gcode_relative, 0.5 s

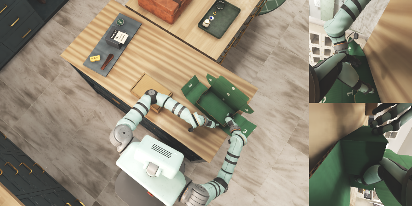R 587 -198 28, 73 -2 -68, 19 97 18, 0, tips 12 33 105, 22 42 106, 3 45 106. L 465 -103 60, 41 11 -91, -25 97 0, 70, tips 13 2 105, 17 -81 106, 3 -82 106. Base. Camera 76 -33 1444, 20 20 -96, 60 -80 -4

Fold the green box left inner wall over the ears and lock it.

T1 G91 G1 X0.0 Y-0.4 Z-0.1
T2 G91 G1 X-10.2 Y20.3 Z8.7 A-0.6 B0.4 C-1.0 S55.1
T2 M100 (thumb) 0.0 -9.7 0.3
T2 M100 (index) 0.0 9.0 0.0
T2 M100 (middle) 0.1 9.4 0.0
